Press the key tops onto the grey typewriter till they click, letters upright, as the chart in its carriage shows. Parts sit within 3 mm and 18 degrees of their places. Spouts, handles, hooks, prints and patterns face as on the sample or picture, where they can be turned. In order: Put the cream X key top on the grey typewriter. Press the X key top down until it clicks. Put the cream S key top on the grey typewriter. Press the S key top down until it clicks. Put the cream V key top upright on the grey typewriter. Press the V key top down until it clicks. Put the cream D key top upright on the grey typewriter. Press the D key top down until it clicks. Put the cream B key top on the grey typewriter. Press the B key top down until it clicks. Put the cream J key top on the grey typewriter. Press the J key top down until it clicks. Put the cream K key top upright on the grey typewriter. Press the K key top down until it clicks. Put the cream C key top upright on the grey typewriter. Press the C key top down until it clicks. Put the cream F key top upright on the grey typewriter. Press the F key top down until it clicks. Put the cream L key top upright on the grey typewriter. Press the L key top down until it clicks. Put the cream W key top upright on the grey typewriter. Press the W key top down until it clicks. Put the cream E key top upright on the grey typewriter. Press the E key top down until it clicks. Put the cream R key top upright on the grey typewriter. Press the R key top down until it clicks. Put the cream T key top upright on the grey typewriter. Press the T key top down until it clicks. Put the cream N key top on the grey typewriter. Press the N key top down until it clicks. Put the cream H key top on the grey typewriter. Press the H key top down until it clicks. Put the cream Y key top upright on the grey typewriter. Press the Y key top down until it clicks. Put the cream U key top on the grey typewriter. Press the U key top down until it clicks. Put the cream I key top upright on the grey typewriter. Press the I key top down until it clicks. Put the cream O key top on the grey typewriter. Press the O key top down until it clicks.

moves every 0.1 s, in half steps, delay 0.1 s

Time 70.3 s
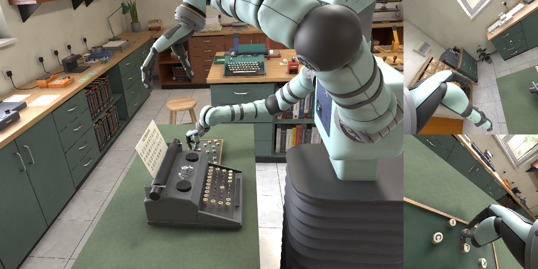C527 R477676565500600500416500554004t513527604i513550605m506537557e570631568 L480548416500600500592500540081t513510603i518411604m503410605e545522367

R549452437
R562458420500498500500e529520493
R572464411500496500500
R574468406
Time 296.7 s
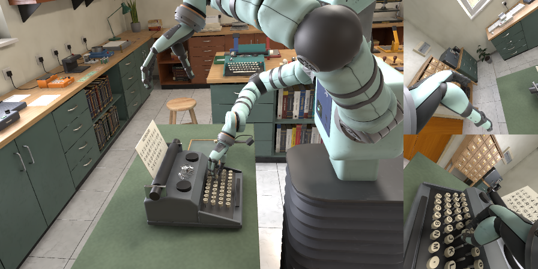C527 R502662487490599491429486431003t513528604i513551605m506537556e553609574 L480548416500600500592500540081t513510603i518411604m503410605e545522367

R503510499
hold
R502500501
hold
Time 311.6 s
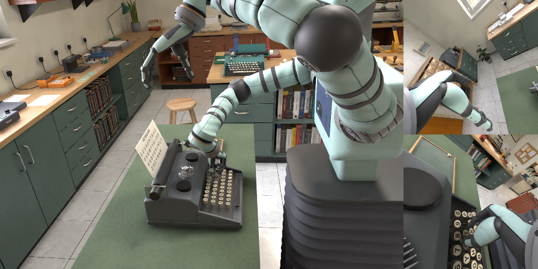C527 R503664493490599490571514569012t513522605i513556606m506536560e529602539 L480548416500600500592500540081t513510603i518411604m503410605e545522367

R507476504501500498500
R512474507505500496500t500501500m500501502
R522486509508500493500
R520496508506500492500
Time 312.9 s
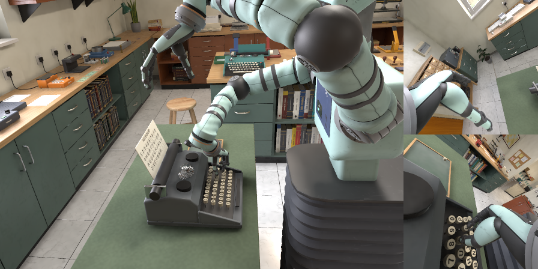C527 R505663495495600495571508570013t512521605i513556606m506537563e528599539 L480548416500600500592500540081t513510603i518411604m503410605e545522367

R504520502t501502499
R503520504
R502514505t502505499
Rt502506499
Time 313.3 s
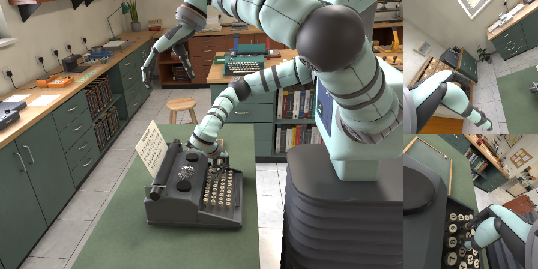C527 R505665495494600494571509570015t511519604i513556606m506537563e529601539 L480548415500600500592500540081t513510603i518411604m503410605e545522367

Rt503507500
R503510506
R503504506t504508500
R504496505
R504486505t505509499
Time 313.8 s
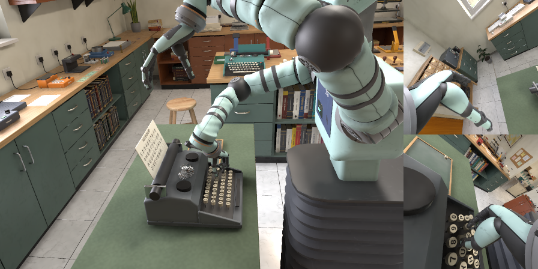C527 R505664495494600494571508570015t511519605i513556606m506537563e528600539 L480548415500600500592500540081t513510603i518411604m503410605e545522367

R504480505t505510499
R508478502
R512480495t499499500
Rt498495500
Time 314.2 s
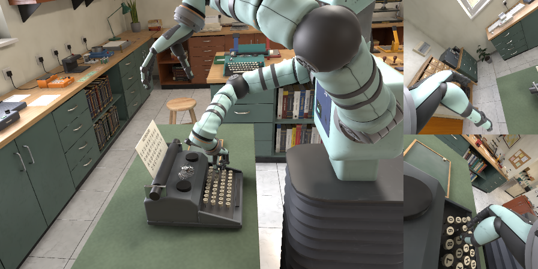C527 R506661495495600495571507570006t516528604i513556606m506537563e527596539 L480548416500600500592500540081t513510603i518411604m503410605e545522367

hold
Rt498497500
hold
R503496504500502500500
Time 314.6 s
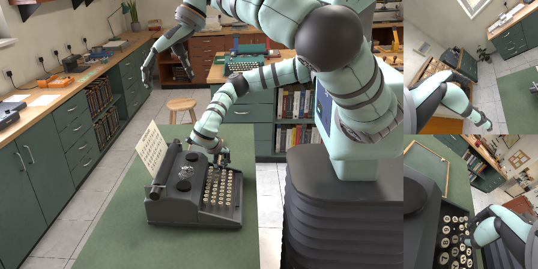C527 R507660494495600495571507570011t514523604i513556606m506537563e527596539 L480548416500600500592500540081t513510603i518411604m503410605e545522367

R502492513500510500500
R504488527500522500500
R503490549499540497500
R503494572498556495500
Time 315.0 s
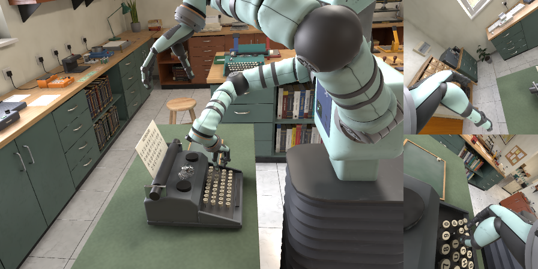C527 R507659499495600496580507560011t513523604i513556606m506537563e528594545 L480548416500600500592500540081t513510603i518411604m503410605e545522367

R502494587497568496500e533500579
R503494594497574496500e542502583
R504496595498576495500
R503502594498576495500
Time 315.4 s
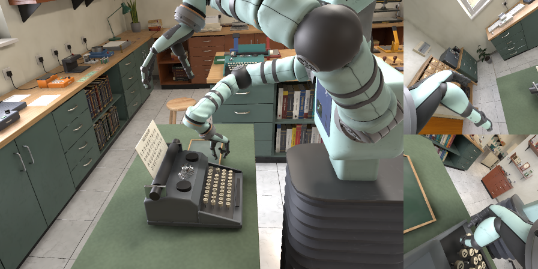C527 R507658518496600496599504512011t513523604i513556606m506537563e537594563 L480548416500600500592500540081t513510603i518411604m503410605e545522366

R499508592499578497500
R497514591499576497500
R497516591500576496500
R495518590500576496500
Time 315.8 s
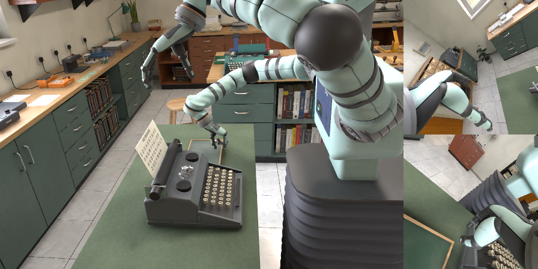C527 R506660536497600497592502461011t513523604i513556606m506537563e546594574 L480548416500600500592500540081t513510603i518411604m503410605e545522366

R495518590499576497500
R497518591501576498500
R497518591501578498500
R496518588501576498500
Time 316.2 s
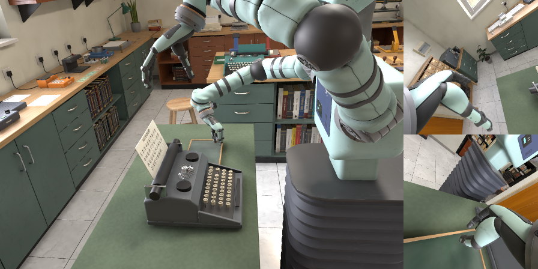C527 R505665559499600498547499412011t513523604i513556606m506537563e560596585 L480548416500600500592500540081t513510603i518411604m503410605e545522366

R496518586503574499500
R496516581502570501500e544524516
R497514571502560501500e537528511
R500514556503548499500e525524504
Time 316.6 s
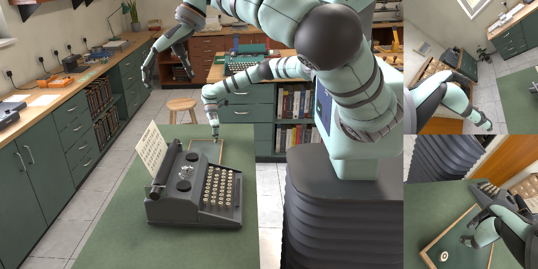C527 R504670578500600499494499400011t513523604i513556606m506537563e569600589 L480548416500600500592500540081t513510603i518411604m503410605e545522367

R500516534500532500500
R501516516500516500500
R500510504502506501500
hold
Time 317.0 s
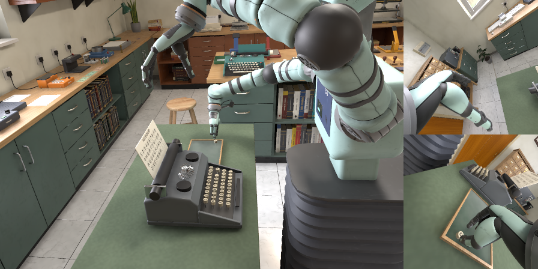C527 R504674585500600499473500404011t513523604i513556606m506537563e570603588 L480548416500600500592500540081t513510603i518411604m503410605e545522367

hold
hold
hold
hold
R502496496
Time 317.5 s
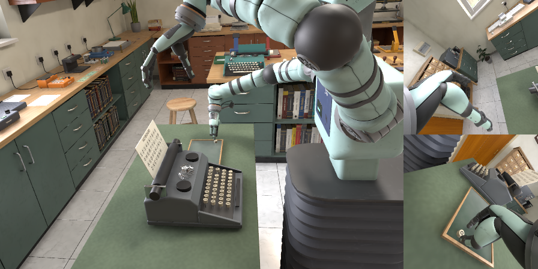C527 R503674585500600500473500404011t513523604i513556606m506537563e571603588 L480548416500600500592500540081t513510603i518411604m503410605e545522367

R501494494
hold
hold
hold
R504508497
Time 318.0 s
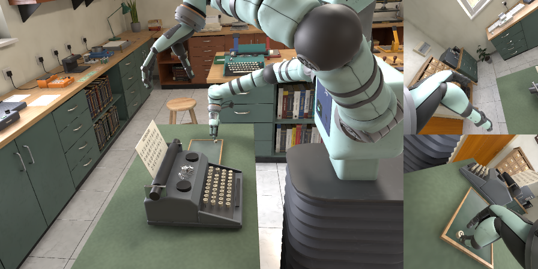C527 R503674585500600500473500404011t513523604i513556606m506537563e571602588 L480548416500600500592500540081t513510603i518411604m503410605e545522367

R504516497
R502516496
R502512496
R499504493
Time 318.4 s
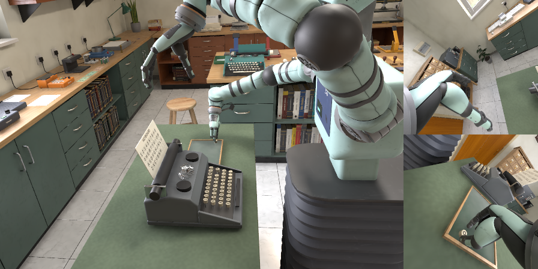C527 R503678584500600500473500404011t513523604i513556606m506537563e570605587 L480548416500600500592500540081t513510603i518411604m503410605e545522367

R499500488
R500500491
R500502496
R502500496
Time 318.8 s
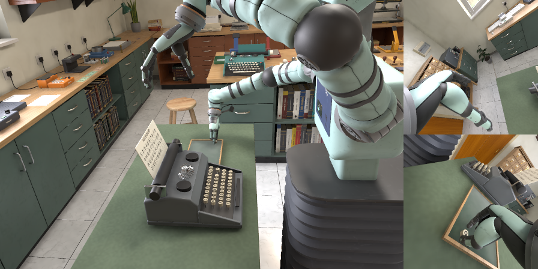C527 R503679583500600500473500404011t513523604i513556606m506537563e569606586 L480548416500600500592500540081t513510603i518411604m503410605e545522367

hold
hold
Rt500503500i500496500
Rt500505500i500494500
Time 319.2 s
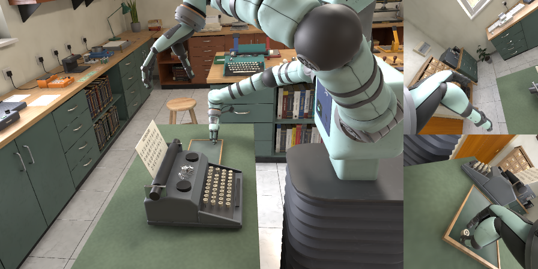C527 R503679583500600500473500404010t513523604i513556606m506537563e570606587 L480548416500600500592500540081t513510603i518411604m503410605e545522367

Ri500494500
Rt500504500i501494500
Rt500501500i500497499
Rt501504499i501494498m500500498
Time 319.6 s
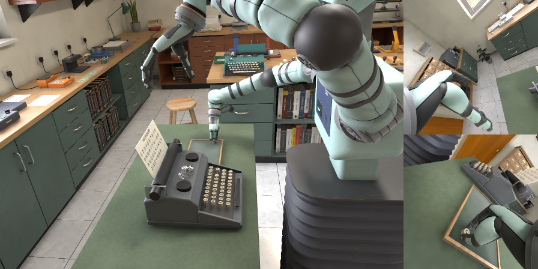C527 R503679583500600500473500404005t513526605i513551606m506537563e570606587 L480548416500600500592500540081t513510603i518411604m503410605e545522367

Rt501505498m500500497
Rt501507498i501494498
Rm500500497
hold
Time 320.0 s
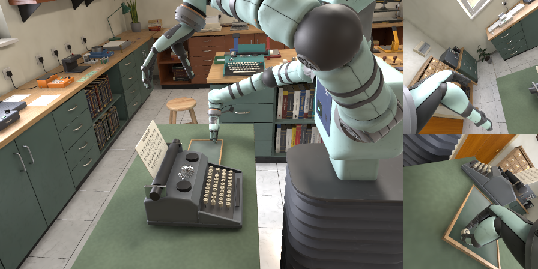C527 R503679583500600500473500404004t513527604i513550605m506537560e570606587 L480548416500600500592500540081t513510603i518411604m503410605e545522367

Rt500506499m500500497
R501494498
R501478498
R503460490500498500500
R504452459504486502500
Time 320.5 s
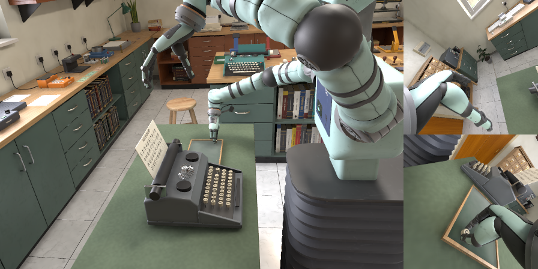C527 R503676583500600500473500404004t512527605i513550605m506537557e571603588 L480548416500600500592500540081t513510603i518411604m503410605e545522367

R503452422504474505500
R503456395504466505500
R502462384507460504500e481484497
R502468379507458504500e467486489
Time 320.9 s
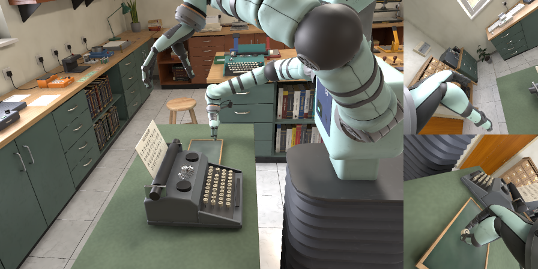C527 R503667565497600504494504400004t512527605i513550605m506537557e571598590 L480548416500600500592500540081t513510603i518411604m503410605e545522367

R502468379507460504500
R504468380508460502500
R504470380508460502500
R502472379508460502500
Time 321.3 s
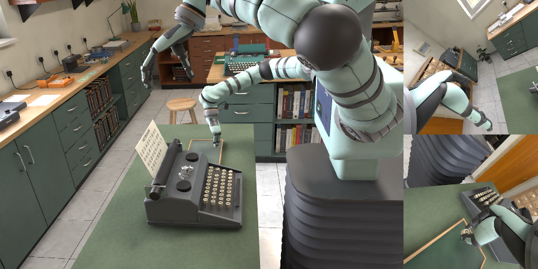C527 R503661539492599509524511404004t512527605i513550605m506537557e561597585 L480548416500600500592500540081t513510603i518411604m503410605e545522367

R502478379509458500500
R502486379511460501500
R502494384511462501500
R502500397509466500500
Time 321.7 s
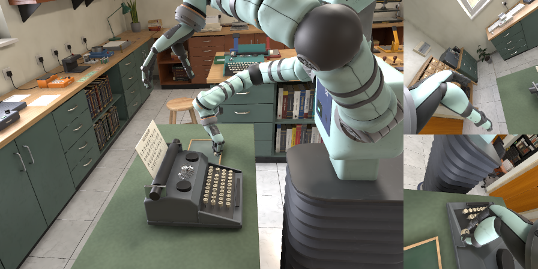C527 R503657513487598514552519417004t512527605i513550605m506537557e545599571 L480548416500600500592500540081t513510603i518411604m503410605e545522367

R502502415506472501500
R504510446504482500500t502507498i501495499m500500499
R502516474502492501500
R503510490
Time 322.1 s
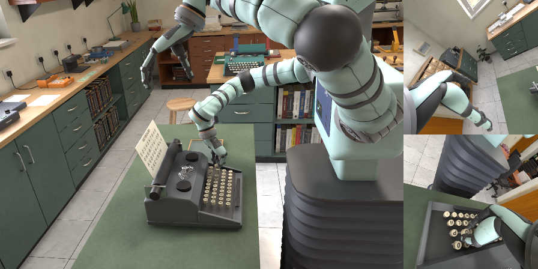C527 R503660497485597517567522429004t513527605i513550606m506537556e537601560 L480548416500600500592500540081t513510603i518411604m503410605e545522367

R503502499
R504498502500500500500t500505498
R502498501t500504499
Rm500500501
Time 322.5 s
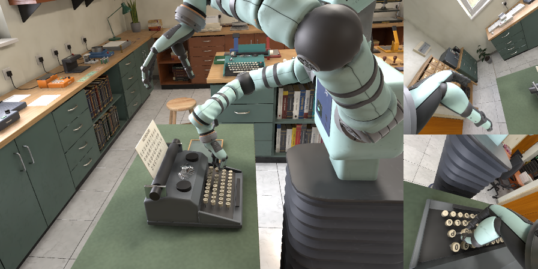C527 R504661497485597516567522429004t514528604i513551606m506537556e537601559 L480548416500600500592500540081t513510603i518411604m503410605e545522367

Ri500495499
Rt500505499
hold
R503498504
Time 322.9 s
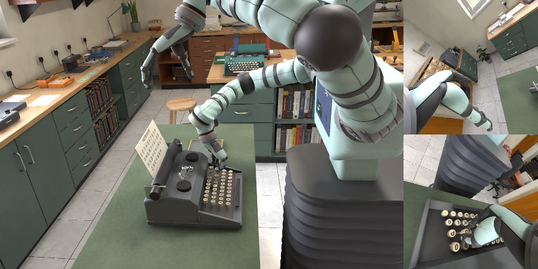C527 R503661496485597516567522429004t513527605i513550606m506537557e537601559 L480548416500600500592500540081t513510603i518411604m503410605e545522367

hold
hold
hold
R504504502
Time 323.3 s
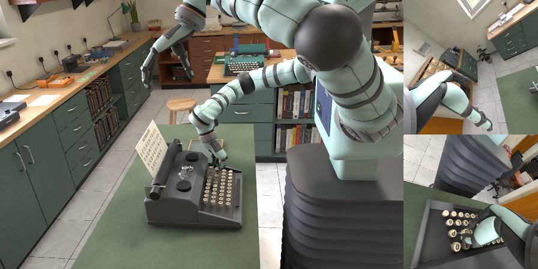C527 R503661497485597516567522429004t513527605i513550606m506537557e537601559 L480548416500600500592500540081t513510603i518411604m503410605e545522367

R504512502
R504514502
R503510499
R503506499
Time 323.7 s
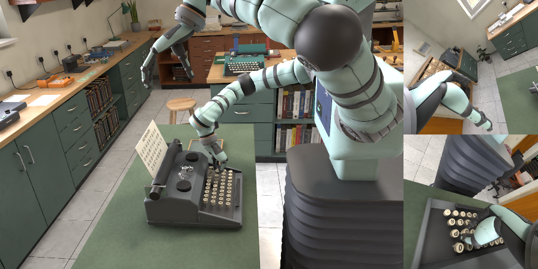C527 R504664497485597516567522429004t513527605i513550606m506537557e538603559 L480548416500600500592500540081t513510603i518411604m503410605e545522367

hold
hold
hold
Rt500503499i501498499
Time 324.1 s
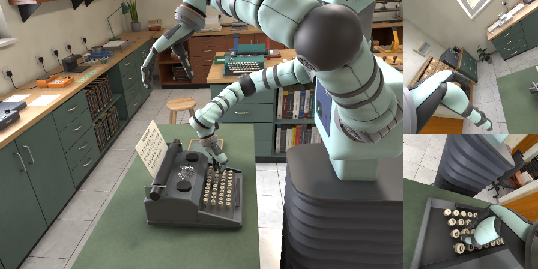C527 R504665497485597516567522429004t513527605i513550606m506537557e538604559 L480548416500600500592500540081t513510603i518411604m503410605e545522367

Rt500499500i500499500
Ri500501500
Rt500499500i499502500
Rt500498500i499503500
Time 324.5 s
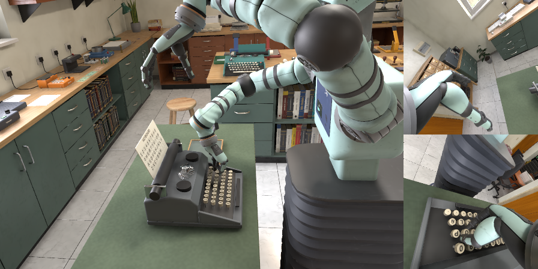C527 R504665497485597516567522429007t513525605i513551606m506537557e538604559 L480548416500600500592500540081t513510603i518411604m503410605e545522367

Rt500497500i499503500
Rt500497500i499503500
Rt500499500i500503500m500500502
Rt500501500
hold
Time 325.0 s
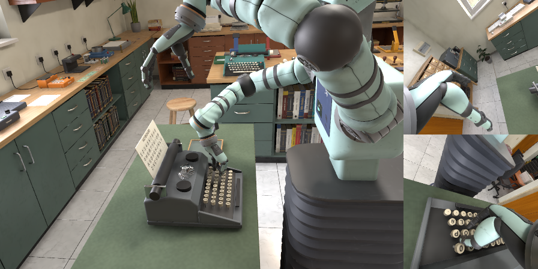C527 R504665497485597516567522429011t513523605i512555606m506537558e538604559 L480548416500600500592500540081t513510603i518411604m503410605e545522367

Ri500500499m500500502
Ri500499499m499499503
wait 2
Rm500500501
R502494501
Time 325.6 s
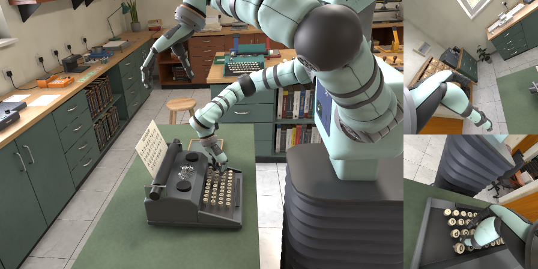C527 R504665497485597516567522429009t513524605i513555605m505536562e538604559 L480548416500600500592500540081t513510603i518411604m503410605e545522367

R503482499498500499500
R504472497496500498500
R505478491491500491500
R505490487485500485500
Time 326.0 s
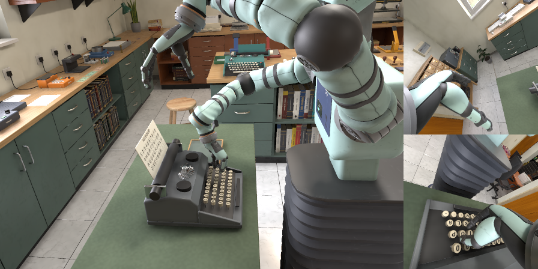C527 R504661496488598513568518428009t513524605i513555605m505536562e538602559 L480548416500600500592500540081t513510603i518411604m503410605e545522367

R505496487486500488500
R505498491490500493500
R505498496494500495500
hold
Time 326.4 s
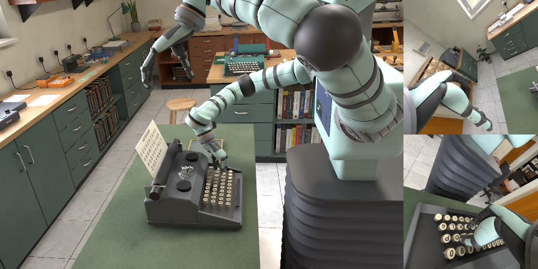C527 R505661494495600505568507427009t513524605i513555605m505536562e538604558 L480548416500600500592500540081t513510603i518411604m503410605e545522367

hold
hold
R507504504
R510512507
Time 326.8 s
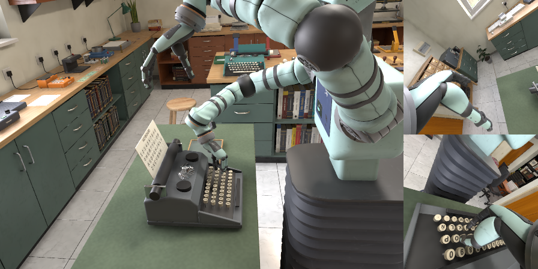C527 R505661494495600505568507427009t513524605i513555605m505536562e538604559 L480548416500600500592500540081t513510603i518411604m503410605e545522367

R508516506
R505518503
R504518502t499501500
R504520502
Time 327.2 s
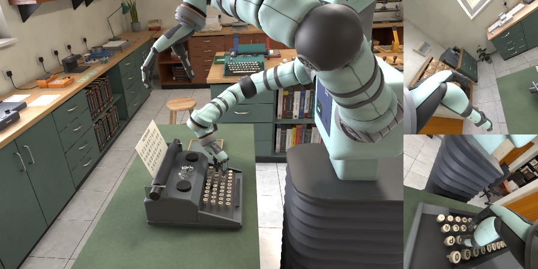C527 R506664494494600505568508427010t513522605i513555605m505536562e539606559 L480548416500600500592500540081t513510603i518411604m503410605e545522367

R502522501
Rt500503499
hold
Rt500504499
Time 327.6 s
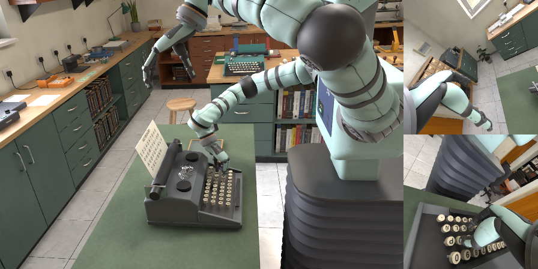C527 R506664494494600506568509427011t513522604i513555605m505536562e539606559 L481548416500600500592500540081t513510603i518411604m503410605e545522367

R502518501t500503500i500501500
R504504502
R505488503497496496500t499502501
R516468513497482494500
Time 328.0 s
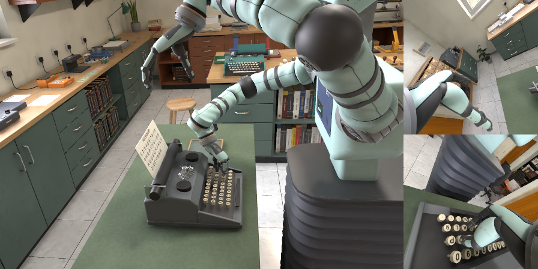C527 R506663495495600506569508428009t513524604i513555605m505536562e539605559 L480548416500600500592500540081t513510603i518411604m503410605e545522367

R528454524495468493500t500500501
R533462527495464493500t500498500
R532476526497464494500
R523486521496472495500
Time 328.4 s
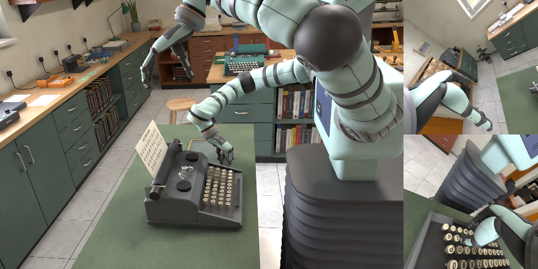C527 R512656500498600501585502448010t512523605i513556605m505536562e539601562 L480548416500600500592500540081t513510603i518411604m503410605e545522366

R513492514497482496500
R508496506
hold
R504498502500498500500
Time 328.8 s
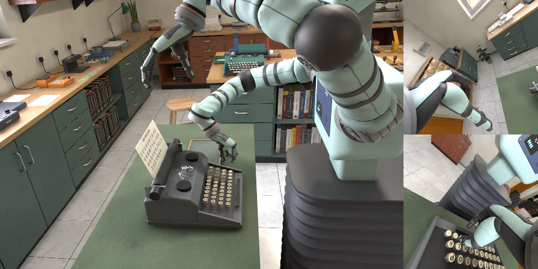C527 R514655502500600500589500455011t512523604i513556605m505536562e539600563 L480548416500600500592500540081t513510603i518411604m503410605e545522367

hold
hold
hold
R501480498t501497500i500503500
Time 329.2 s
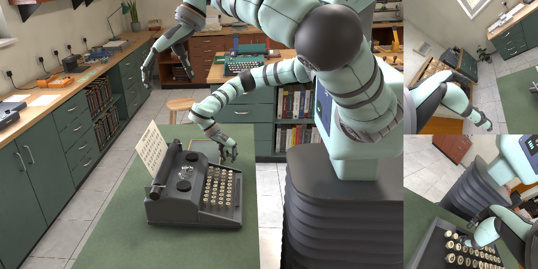C527 R514655502500600500590500456011t512523604i513556605m505536562e539600563 L480548416500600500592500540081t513510603i518411604m503410605e545522367

R500462500500504500500t501492500i500509500
R501452507500518500500t500487500i500514500
R501446512500534500500t500484500i500517500
R500454518500548500500t500482500i500517500
